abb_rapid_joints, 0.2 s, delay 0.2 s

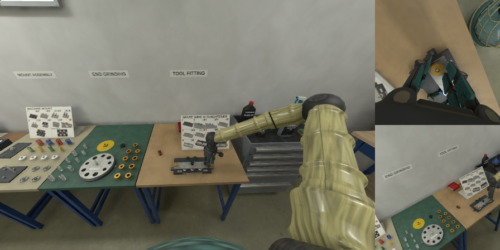R joints 112 54 37 112 -92 -52 -153, 643 -345 951, 1 0 -100, -45 89 0, 37. Torso joints 834. Base. Head -17 36. Camera 134 -27 1699, 78 -24 -58, -29 -96 0
MoveAbsJ [111.6,53.6,36.7,112.5,-91.6,-52.5,-153.1], vmax, fine, tool0;
g_MoveTo 36.9;
Set_torso [834.1];
Set_base [0.0,0.0,0.0];
Set_head [-17.1,35.6];

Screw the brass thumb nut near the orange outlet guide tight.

MoveAbsJ [111.3,53.9,37.3,112.5,-91.7,-52.9,-145.4], vmax, fine, tool0;
g_MoveTo 21.9;
Set_head [-17.0,35.6];
